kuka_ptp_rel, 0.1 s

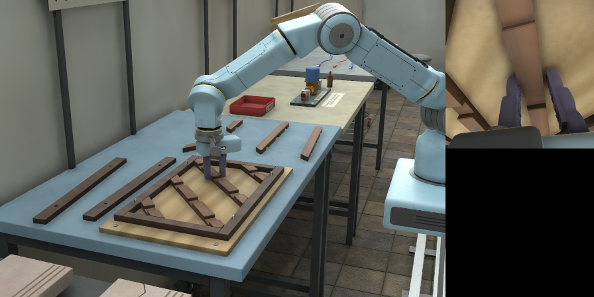R joints -40 52 -14 74 -4 65 51, 589 334 27, 0 0 -100, -71 -70 0, 28. Torso joints 477. Base. Camera 78 1517 530, 35 -88 -32, -93 -37 -1

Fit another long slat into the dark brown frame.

GRIP(38.0)
